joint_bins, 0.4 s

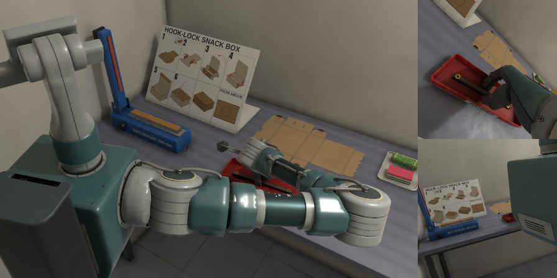R joints 64 77 -86 125 33 -64 78, 476 -283 20, 4 -1 -100, 97 -24 4, 17, tips 14 29 125, 24 61 125, 7 61 125, -10 43 56, -22 42 51. Torso joints 633. Camera -384 -351 860, 75 20 -63, 25 -97 -1

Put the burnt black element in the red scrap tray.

131 130 131 131 133 125 125 54 129 127 128 128 128 128 128 128 128 128 128 128 128 128 128 128
